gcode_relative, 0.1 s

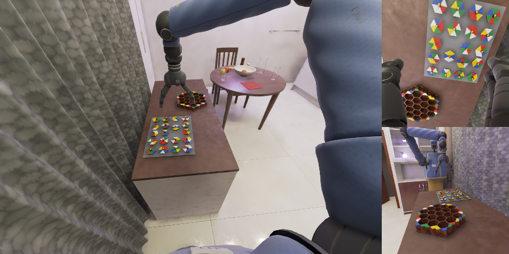R 799 -54 261, 0 0 -100, 0 100 0, 152, tips 0 -92 177, 15 90 178, -15 90 178. Base. Head -10 42. Camera 139 -17 662, 73 -13 -67, -17 -98 0

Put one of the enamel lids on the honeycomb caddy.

G91 G1 X-0.1 Y-0.4 Z0.0
M100 (base) -0.7 -18.6 1.3
